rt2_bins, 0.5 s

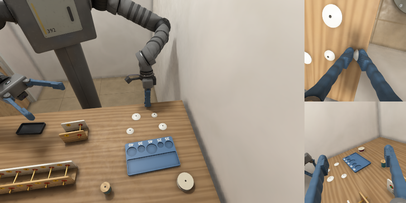R 489 -178 263, 82 57 -7, 57 -82 -4, 124. L 517 213 22, 20 -10 -97, -87 45 -22, 9. Camera 975 -107 644, -54 41 -74, 59 81 2

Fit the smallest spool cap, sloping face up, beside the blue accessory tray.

0 128 128 128 128 128 128 0 162 115 146 127 126 128 242
